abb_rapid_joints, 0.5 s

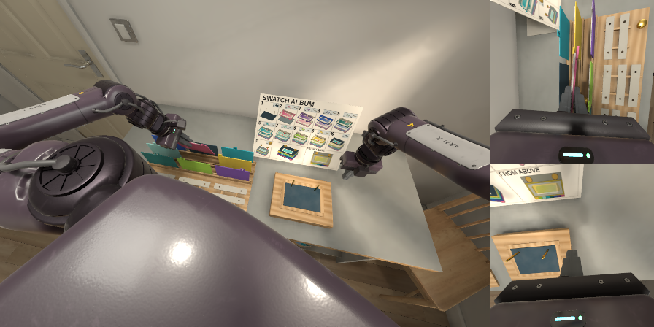R joints 92 1 -126 53 -61 22 120, 594 -58 153, 1 0 -100, 45 -89 0, 0. L joints 93 125 -109 121 -54 0 14, 306 482 215, 40 -12 -91, -87 -37 -33, 5. Torso joints 856. Base. Head 39 58. Camera 108 46 753, 41 33 -85, 62 -78 0
T_ROB_R: MoveAbsJ [91.7,1.2,-126.0,52.9,-60.5,21.8,120.5], vmax, fine, tool0;
T_ROB_R: g_MoveTo 0.0;
T_ROB_L: MoveAbsJ [92.5,124.8,-108.6,121.1,-53.5,-0.5,13.6], vmax, fine, tool0;
T_ROB_L: g_MoveTo 4.9;
Set_torso [856.3];
Set_base [0.0,0.0,0.0];
Set_head [38.6,58.1];

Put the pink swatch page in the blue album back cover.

T_ROB_R: MoveAbsJ [91.6,0.9,-126.2,52.5,-60.5,21.9,120.4], vmax, fine, tool0;
T_ROB_L: MoveAbsJ [97.1,132.0,-120.5,132.8,-34.1,-7.3,-2.0], vmax, fine, tool0;
T_ROB_L: g_MoveTo 0.0;
